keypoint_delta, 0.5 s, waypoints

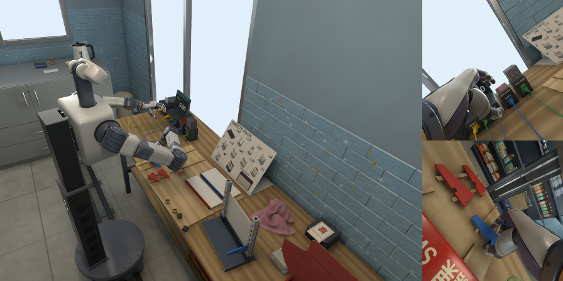R -302 1152 1397, -25 95 18, -65 -2 -76, 28, tips 15 17 124, 15 76 126, 6 43 74, -10 40 66, -21 39 59. L -301 985 1716, 60 79 11, -76 61 -24, 64, tips 15 -7 124, 24 -86 126, 6 -87 125, -10 -40 66, -22 -39 60. Base. Camera 1176, 3 57 82, 100 -6 0

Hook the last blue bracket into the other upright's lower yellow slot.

R500500500495500493506500506t500506500i500493500m500500500r500500500l500500500 L500500500497502498504497500t500500500i500500500m500500500r500500500l500500500 B500500500
